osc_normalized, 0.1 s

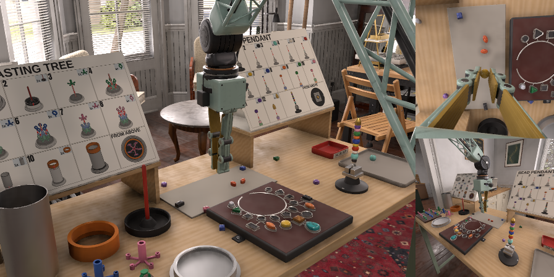R 826 -273 92, 2 0 -100, -98 20 -2, 20. Base. Camera 7 457 559, 72 -60 -34, -65 -76 -2

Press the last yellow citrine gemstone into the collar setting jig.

[-0.143, -0.023, 0.015, -0.003, -0.011, 0.025, 0.88, 0.000, 0.000, 0.000]
